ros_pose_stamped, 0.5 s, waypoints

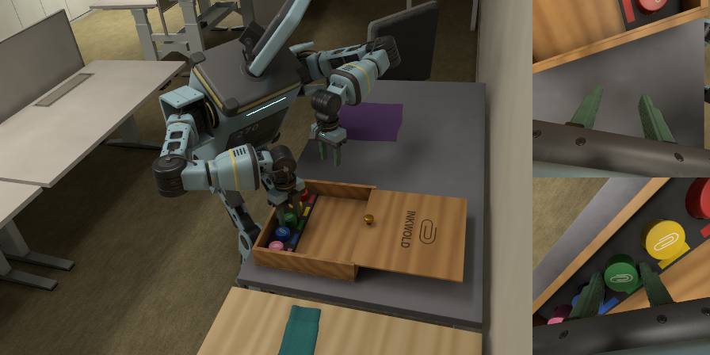R 506 -183 47, -1 0 -100, -6 100 0, 49. L 440 53 113, 0 1 -100, -100 -6 -1, 49. Base. Camera 1469 -824 1017, -70 42 -57, 59 80 -13
right_pose: {position: {x: 0.5063, y: -0.1825, z: 0.0468}, orientation: {x: 0.031, y: -1.000, z: -0.001, w: 0.004}}
right_gripper: {position: 0.0494}
left_pose: {position: {x: 0.4397, y: 0.0534, z: 0.1127}, orientation: {x: -0.727, y: 0.687, z: 0.002, w: 0.005}}
left_gripper: {position: 0.0493}
base: {forward: 0.0000, left: 0.0000, turn_left: 0.000}

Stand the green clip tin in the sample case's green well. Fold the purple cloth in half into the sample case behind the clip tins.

right_pose: {position: {x: 0.5061, y: -0.1821, z: 0.1190}, orientation: {x: 0.031, y: -1.000, z: -0.001, w: 0.004}}
left_pose: {position: {x: 0.4397, y: 0.0535, z: 0.1128}, orientation: {x: -0.727, y: 0.687, z: 0.002, w: 0.005}}
base: {forward: 0.0001, left: 0.0001, turn_left: 0.000}
